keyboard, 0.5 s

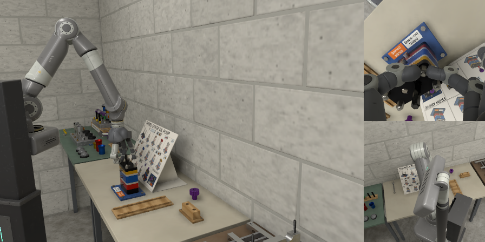R -312 504 1486, 0 100 0, 23 0 97, 8, tips 0 -18 157, 30 95 176, 0 13 160, -30 95 176. Base. Camera 645, -1 21 98, 100 3 0

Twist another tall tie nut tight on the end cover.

> z12 thumb 0 -17 6 index 0 3 -2 middle 0 25 12 ring 0 3 -2
